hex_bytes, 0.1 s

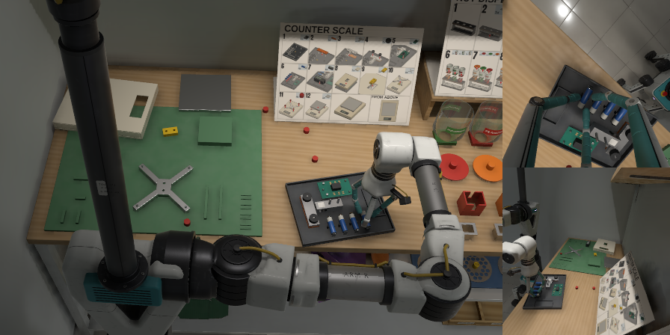R 370 1333 822, 0 100 1, -98 0 -20, 26, tips 0 -19 200, 17 10 199, -17 10 200. Base. Camera 2161, 4 81 59, 100 -5 0

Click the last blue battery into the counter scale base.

8067FC7F9800800800E418008727F87D77E37FB8347EB7F1800800800
